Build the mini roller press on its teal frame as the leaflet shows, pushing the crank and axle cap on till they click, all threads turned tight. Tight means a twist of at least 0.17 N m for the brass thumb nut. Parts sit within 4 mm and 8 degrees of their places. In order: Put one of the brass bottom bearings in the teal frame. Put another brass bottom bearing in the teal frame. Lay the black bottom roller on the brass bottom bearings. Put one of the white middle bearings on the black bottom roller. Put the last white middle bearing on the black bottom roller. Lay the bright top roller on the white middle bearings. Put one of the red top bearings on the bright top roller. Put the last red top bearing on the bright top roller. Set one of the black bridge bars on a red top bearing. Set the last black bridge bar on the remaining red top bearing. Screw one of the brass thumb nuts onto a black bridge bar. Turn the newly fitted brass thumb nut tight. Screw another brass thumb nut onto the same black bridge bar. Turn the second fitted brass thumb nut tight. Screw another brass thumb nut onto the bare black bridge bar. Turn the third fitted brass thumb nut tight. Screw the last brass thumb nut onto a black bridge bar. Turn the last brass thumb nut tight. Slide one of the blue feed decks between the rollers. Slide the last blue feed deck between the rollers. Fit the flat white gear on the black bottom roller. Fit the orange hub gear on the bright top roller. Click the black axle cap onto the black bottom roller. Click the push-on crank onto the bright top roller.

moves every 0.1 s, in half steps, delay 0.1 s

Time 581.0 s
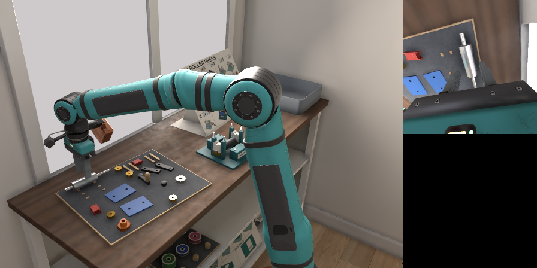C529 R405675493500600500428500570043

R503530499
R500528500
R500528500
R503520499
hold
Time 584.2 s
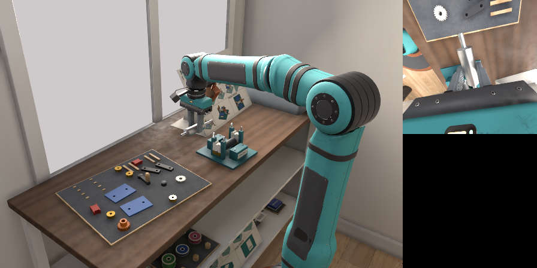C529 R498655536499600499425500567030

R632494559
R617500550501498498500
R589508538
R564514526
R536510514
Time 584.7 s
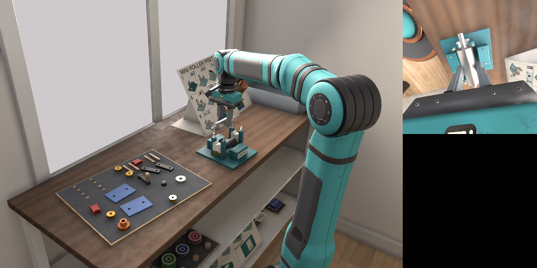C529 R523655548499600499425500566030

hold
hold
R501496498
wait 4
R500494496
hold
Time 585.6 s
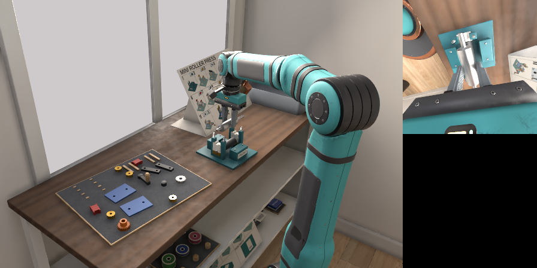C529 R526657549500600499425501566030

hold
hold
hold
R501514498
R503532499
R503548499
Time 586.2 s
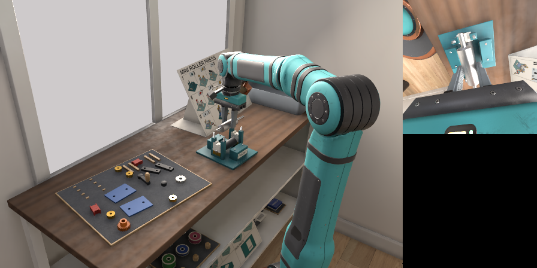C529 R526658549500600499425500566030

R504548498
R502540497
R502530497
R501522498
R501518498
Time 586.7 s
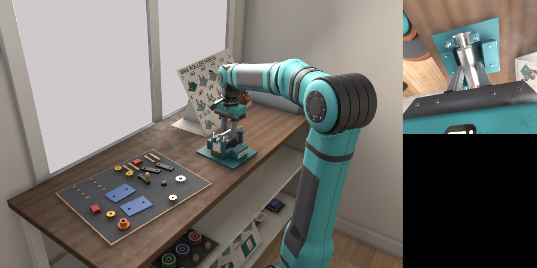C529 R526668549500600499425501566030

hold
hold
R500496496
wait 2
R501500498500500500510
R501500498500500500508
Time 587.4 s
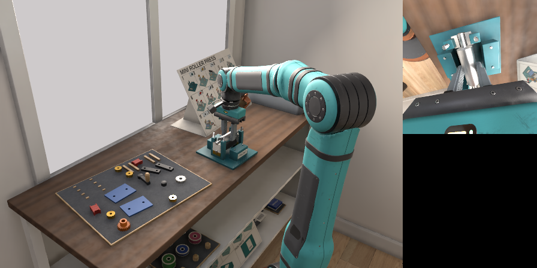C529 R526670549500600500425501566030

hold
hold
R502486497
R502464497
R498442496
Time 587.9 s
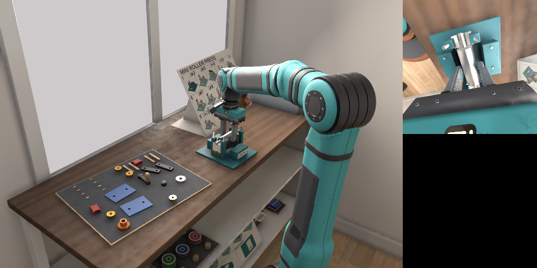C529 R526671549500600499425501566038

R491430495
R469432489500500500495
R439444481
R409460474
R389476467
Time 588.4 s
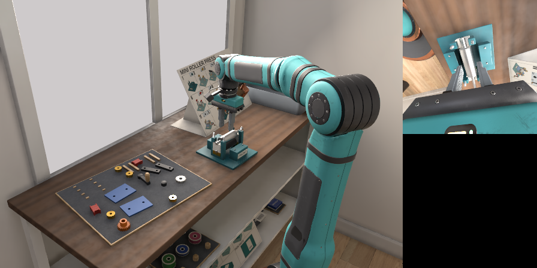C529 R520657547500600500425501566033

R380488464
R376496462
R376500462
R376506462
R376510462
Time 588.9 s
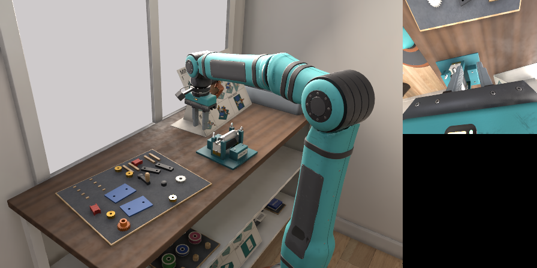C529 R497655541501600500425501566033

R376514462
R376518462501500503500
R376522462
R378526463
R378532463
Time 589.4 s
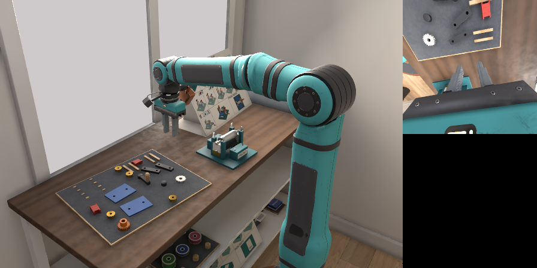C529 R470659533501600500425501566033

R386538465
R395544469
R417546475
R443546483
R469536489
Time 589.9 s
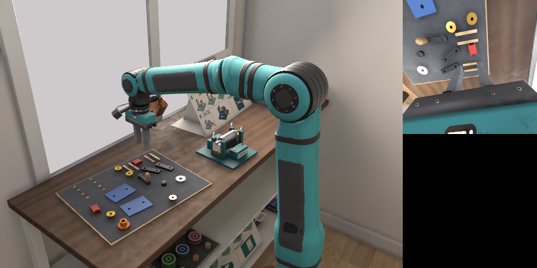C529 R447667526501600500425500566033

R487520495
hold
hold
hold
R501514498
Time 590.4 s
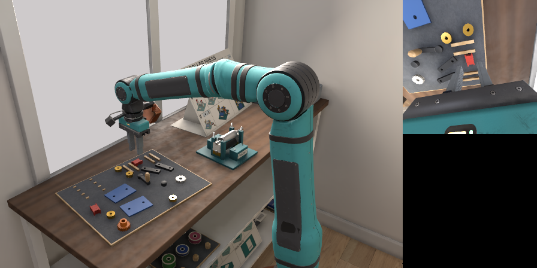C529 R442672525500600500425500566033

R501530498
R501542498
R501542498
R501538498
R501530498
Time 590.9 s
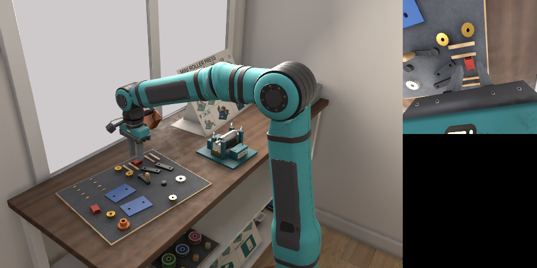C529 R442680525500600500425500566033

R501518498
R501508498
hold
R501498498500500500468
hold
hold
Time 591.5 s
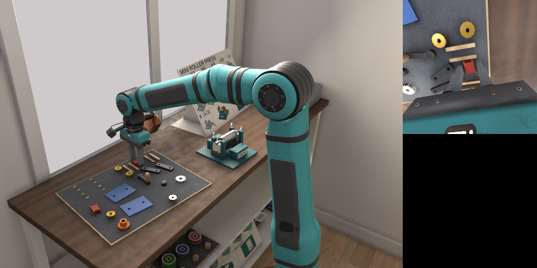C529 R442683525500600500425500566033

hold
hold
hold
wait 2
R504476500
R512454503500496500500
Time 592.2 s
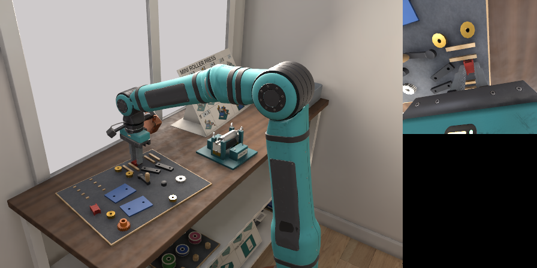C529 R442682525500600500425500566021

R537432512500480500500
R568426522500462500500
R599428533500446500500
R620436540500436500500
R633444546500430500500
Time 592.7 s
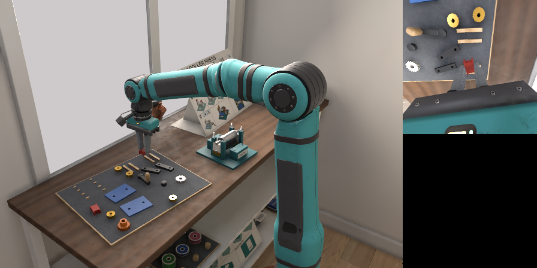C529 R452671528500600499414500551021

R638450549503428499500
R641456548501428498500
R643460549501430498500
R643464549501430498500
R644468550500430500500
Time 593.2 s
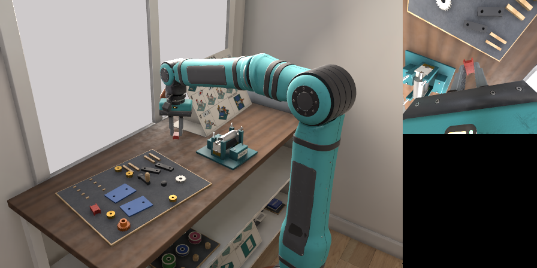C529 R481660539500600499400500501021

R644470550501428498500
R644474550501428498500
R643478549501430498500
R639484547501432498500
R628490543501440498500
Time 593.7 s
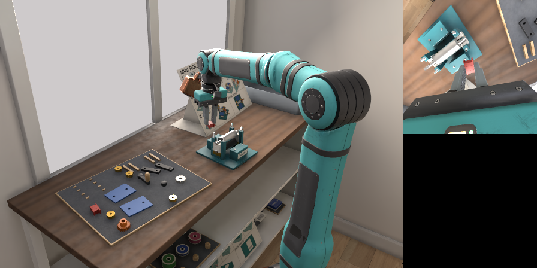C529 R514654551500600499416499446021

R610498537501450498500
R583508528501470498500
R558516520
R532514509501496498500
R514508504
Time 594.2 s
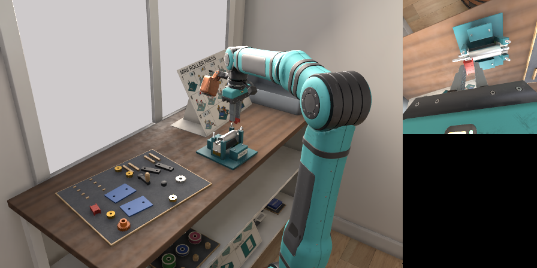C529 R533655558500600500434500425021

hold
hold
hold
R501510498
R501524498500498500500
R501530498
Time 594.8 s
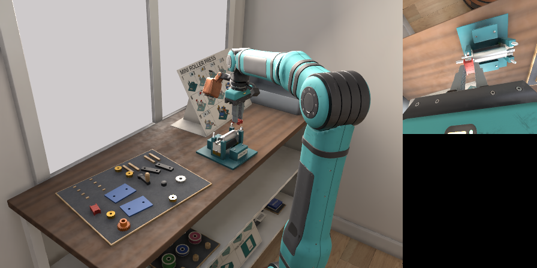C529 R534657559501600500434500425021

R499526497
R499520497
R499518497
R501516498
R501512498
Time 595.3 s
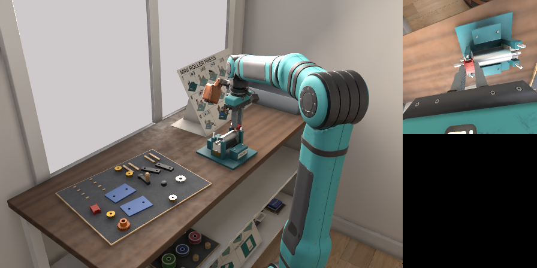C529 R534663559501600500435500424021

R501508498
R501502498
hold
hold
R501498498500500500510
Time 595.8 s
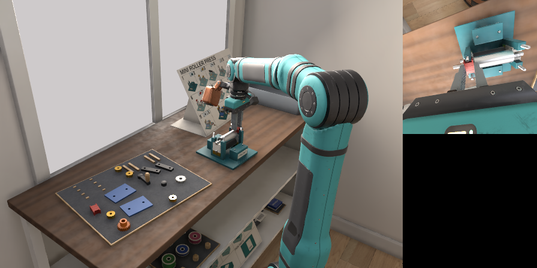C529 R534665559501600500435500424021

R501498498500500500507
hold
hold
R502492497
R499472495
R491448488500500500506
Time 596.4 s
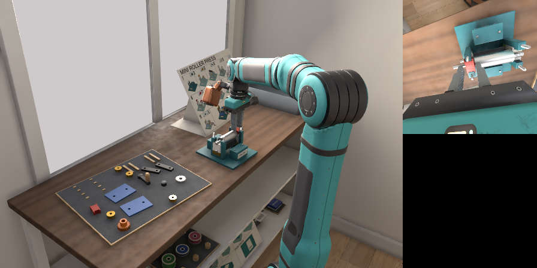C529 R534664559501600500435500424028

R465434468502502501500
R438434443500504500500
R407448417500506500500
R388462402500508500500
R378478391499508502500
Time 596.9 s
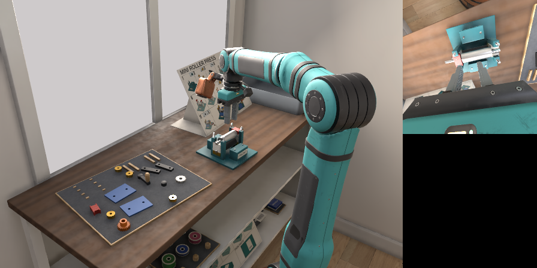C529 R525653551501600500433501425034

R376488388499508502500
R374496386499508502500
R372502385499508502500
R372508385499510502500
R372510385499510502500
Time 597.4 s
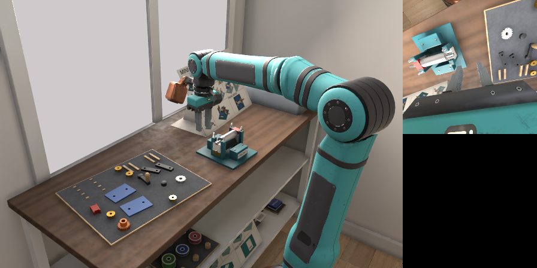C529 R499651528501600500429501430034

R373514388499508502500
R373518388499508502500
R373522388498508503500
R373524388498508503500
R373526388499508502500
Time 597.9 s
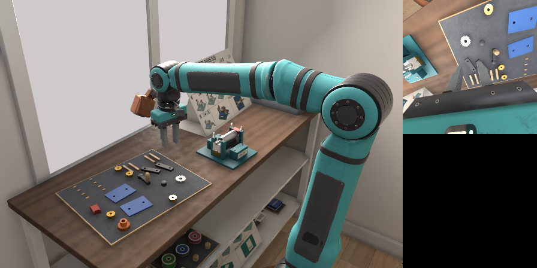C529 R472654504501600501425501434034

R373530388499508502500
R375534389499508502500
R377538390499510502500
R378542391499510502500
R381546395499508502500
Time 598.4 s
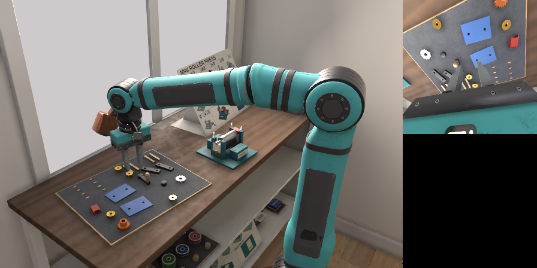C529 R443662479501600501420501440034

R394550405499506502500
R410552419499506502500
R435550441
R458546461
R479532481
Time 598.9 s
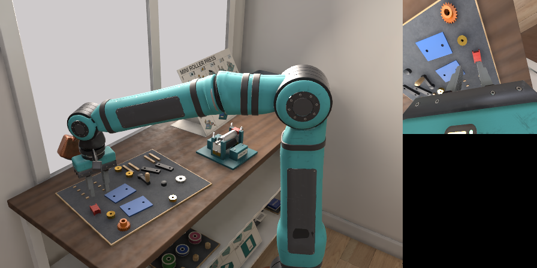C529 R424671462501600501418501443034

hold
hold
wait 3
R502498501
R503498502
hold
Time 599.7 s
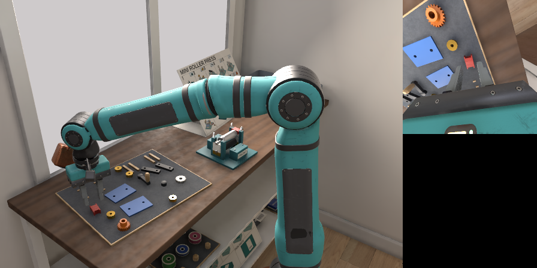C529 R421675459500600500418501443034

hold
R502498501
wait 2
R502514501
R502530501500502500500
R502540501
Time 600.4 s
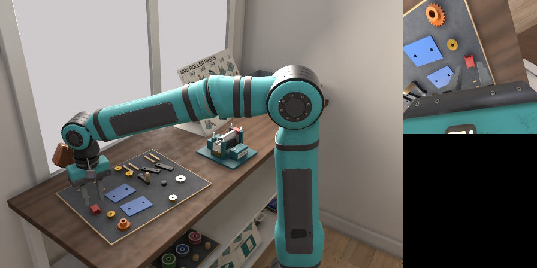C529 R421676460500600500418500443034

R502536501
R503520499
R503508499499500502500
hold
R502498501499500502467
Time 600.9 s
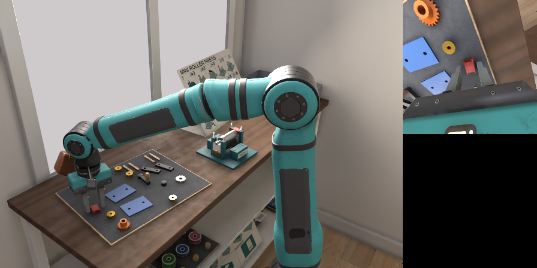C529 R421683460500600500417501444034

R502498501500500500500
hold
hold
hold
hold
R505474503
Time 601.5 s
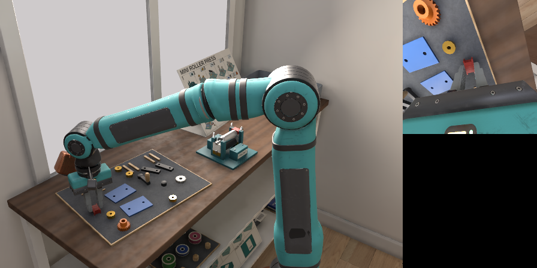C529 R421683460500600500417500444021

R513450510
R538432530500498500500
R566430553500494500500
R594434576500492500500
R612440589500490500500
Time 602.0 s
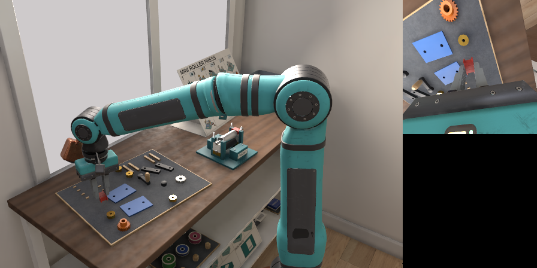C529 R428672466500600500418500442021

R622446597500490500500
R627454600501490498500
R627460603501490498500
R629464604503490499500
R629466604503488499500
